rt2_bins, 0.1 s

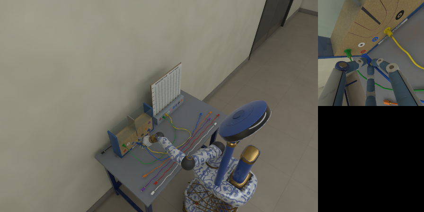R 601 306 168, 65 26 -72, -68 -22 -70, 10, tips 0 -19 147, 9 4 148, -9 4 148. Base. Camera -269 986 1768, 47 -50 -72, -75 -66 -3

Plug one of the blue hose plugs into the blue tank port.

0 133 127 112 127 128 114 225 128 128 128 128 128 128 128 128 128 128 128 128
